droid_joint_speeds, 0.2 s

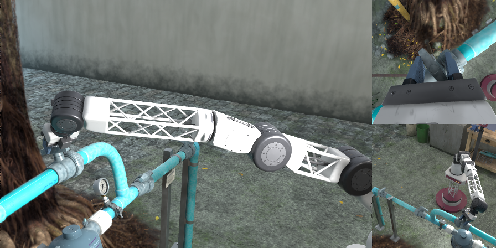R joints -32 49 16 18 -34 78 60, 1137 576 1217, 55 -31 -78, -46 -89 3, 46. Camera 340 1530 1742, 33 -88 -34, -93 -37 6

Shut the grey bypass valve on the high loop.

[-0.01, 0.15, -0.13, -0.08, -0.10, 0.19, 0.11, 0.68]
